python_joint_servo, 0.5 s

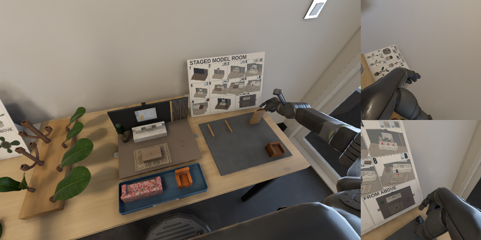R joints 34 61 -53 53 79 -15 49, 537 -590 39, 45 36 -82, 63 -78 0, 17, tips 15 24 124, 15 70 125, 7 44 75, -10 41 66, -22 39 59. L joints -26 12 74 128 103 -51 44, 248 483 378, 81 -57 13, -57 -82 -4, 96, tips 15 12 123, 21 -106 124, 4 -106 125, -13 -107 122, -28 -104 102. Torso joints 371. Base. Head -14 50. Camera 64 -20 665, 62 -16 -77, -25 -97 0
right.servo_j([0.602, 1.070, -0.927, 0.931, 1.387, -0.268, 0.850])
right.gripper.move(0.017)
right.move_thumb(0.015, 0.024, 0.124)
right.move_index(0.015, 0.070, 0.125)
right.move_middle(0.007, 0.044, 0.075)
right.move_ring(-0.010, 0.041, 0.066)
right.move_little(-0.022, 0.039, 0.059)
left.servo_j([-0.459, 0.202, 1.287, 2.241, 1.805, -0.893, 0.760])
left.gripper.move(0.096)
left.move_thumb(0.015, 0.012, 0.123)
left.move_index(0.021, -0.106, 0.124)
left.move_middle(0.004, -0.106, 0.125)
left.move_ring(-0.013, -0.107, 0.122)
left.move_little(-0.028, -0.104, 0.102)
torso.move(0.371)
base.move(0.000, 0.000, 0.000)
head.move(-0.250, 0.879)

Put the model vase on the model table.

right.servo_j([0.600, 1.074, -0.930, 0.944, 1.352, -0.268, 0.890])
right.move_middle(0.007, 0.043, 0.075)
right.move_little(-0.021, 0.040, 0.059)
